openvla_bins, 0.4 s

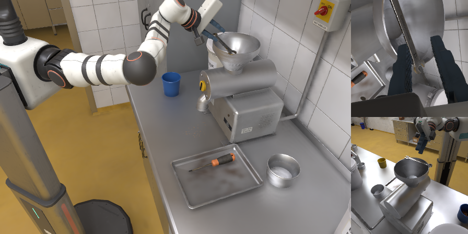R 143 -289 1007, 72 25 65, 60 -69 -40, 28. Camera 1787, -1 -75 -66

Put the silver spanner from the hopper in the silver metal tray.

135 135 142 109 129 139 74
